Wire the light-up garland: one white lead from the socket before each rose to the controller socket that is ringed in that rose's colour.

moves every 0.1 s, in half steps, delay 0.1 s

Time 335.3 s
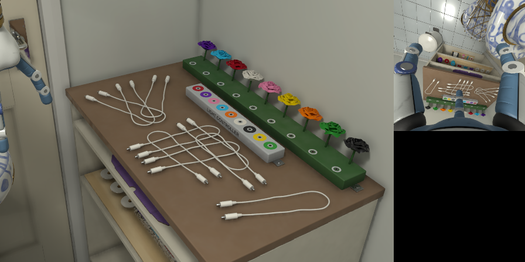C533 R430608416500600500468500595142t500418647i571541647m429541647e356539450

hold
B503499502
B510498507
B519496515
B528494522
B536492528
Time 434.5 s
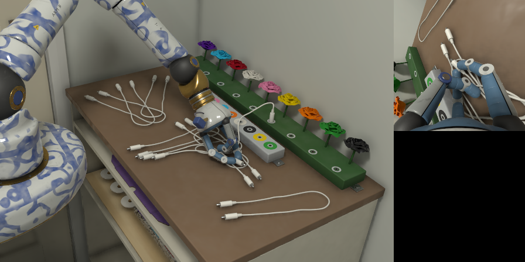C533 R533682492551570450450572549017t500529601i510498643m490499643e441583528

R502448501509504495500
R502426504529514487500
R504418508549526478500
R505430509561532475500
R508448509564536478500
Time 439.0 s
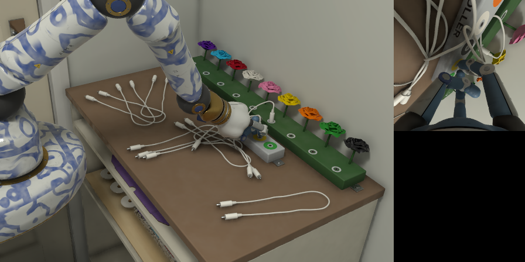C533 R547675509565563542556423530017t500528601i511500644m493507643e473567453

Ri509505499m491505499
Ri509505499m491505499
R502500501i511505499m491505498
Rt500500501i504503502m494503501
Ri499503503m499499503
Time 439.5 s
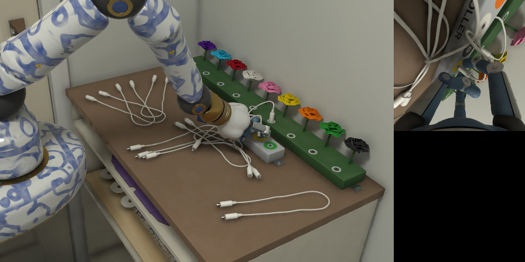C533 R547676509565564542556423531030t500529601i520505642m484512641e473567453

R500500500i495502503m503496503
Ri495502502m503496503
Ri497501502
Ri498501501
Rm501499501
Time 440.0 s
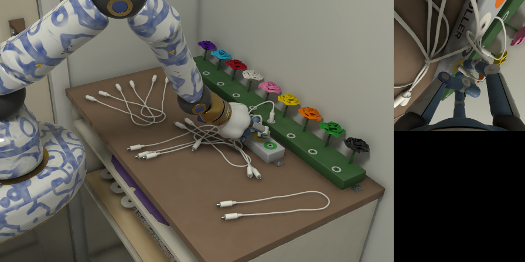C533 R547676509565564542556423531027t500529602i516508646m485509646e473567453

hold
R500496500
R498482499
R498468499
R498466499
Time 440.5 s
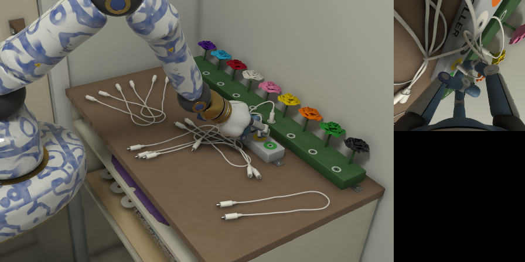C533 R547673509565564542556423531026t500529602i515509646m485509647e472566453

R498472499
hold
R501494498
hold
hold
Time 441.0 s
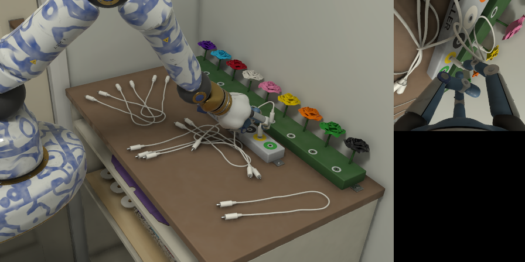C533 R547669509565564542556423531026t500529602i515509646m485509647e469563452

Ri490494499m509495499
Ri481489488m519489488
Ri481489488m519489488
Ri482490486m518490486
Ri481493486m519493486
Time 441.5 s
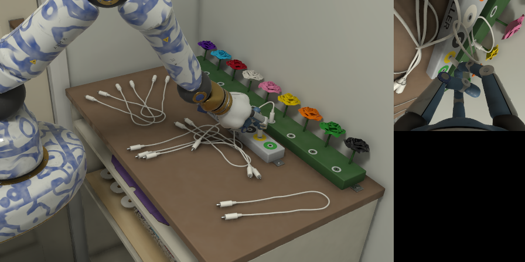C533 R547668509565564542556423531013t500529602i507501643m493502643e469563452

Ri480495486m520494486
Rm520495486
Rt500500499
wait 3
R500508500
R499512502
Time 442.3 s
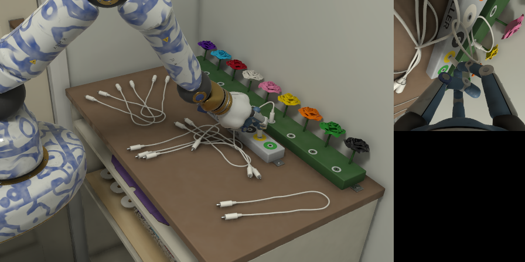C533 R547668509565563542556423531013t500529601i507500642m493500643e469563452

R499516502
R500518500
R500520500
R499522502
R499524502
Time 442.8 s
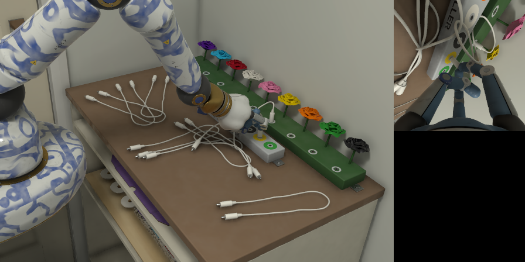C533 R547669509565563542555422530013t500529601i507503643m493503643e470564452

R500526503
R502522504
R499518502t500500501
hold
hold
Ri509505499m490506500
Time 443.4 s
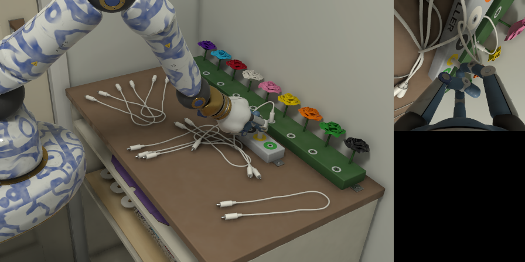C533 R547671509566563542555422530015t500529602i508505643m493505643e471565452

Rm491505499
Ri510504499m490504499
Rt500500499i511504499m488504499
Ri503501502m495501503
Ri499499504m501499504
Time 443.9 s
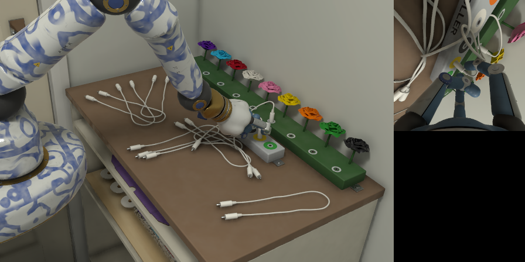C533 R547673509565564542556423531030t500529602i517510641m483511641e472566453

Ri494497503m506497503
Rt500500501i496498503m504498502
hold
Rm501499501
hold
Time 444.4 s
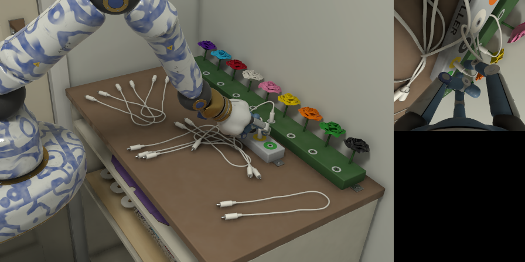C533 R547673509565564542556423531027t500529602i515509647m484509646e472566453

hold
R494492498
R488482493
R483474489
R480470489
R476464498505504507500
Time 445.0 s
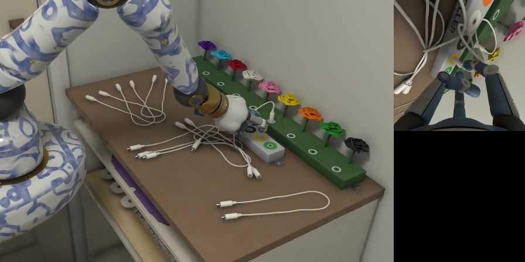C533 R544669508565564542556423531026t500529602i515509647m485509646e469563452

R467460512514510514500
R453464536527520527500
R439470559538528541500
R435478574545534549500
R438484576544538551500
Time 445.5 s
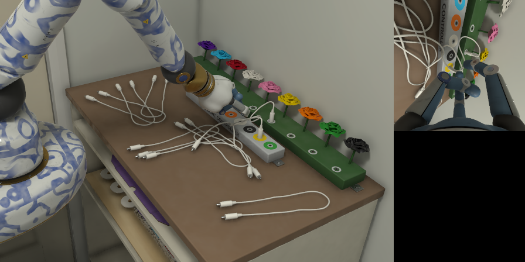C533 R532660517557568546575434503026t500529602i515509647m485509646e460555451

R439492579542538552500
R439496582541538554500
R440498580540538556500
R443500580537538556500
R445502581534538556500
